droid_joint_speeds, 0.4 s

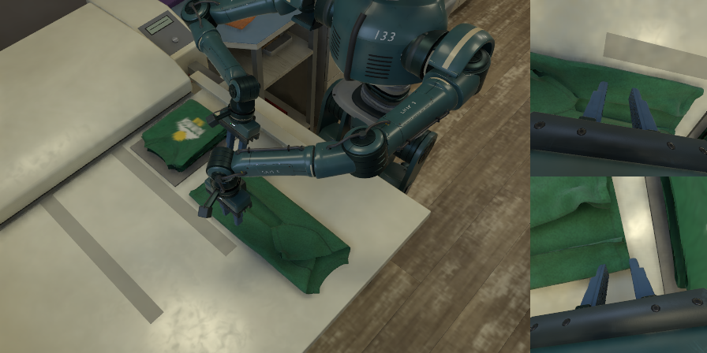R joints 65 51 -84 125 -126 85 75, 394 -178 959, 25 -2 -97, -1 -100 2, 32. L joints 86 -1 -102 52 95 -79 -126, 548 -21 978, -1 0 -100, 1 -100 0, 32. Torso joints 493. Base. Camera 928 543 2040, -39 -45 -80, -71 71 -5

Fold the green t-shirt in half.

[0.00, -0.23, 0.00, -0.06, -0.03, 0.11, 0.13, 0.71, 0.00, 0.00, 0.00, 0.00, 0.00, 0.00, 0.00, 0.70, 0.000, 0.000, -0.069, 0.000]
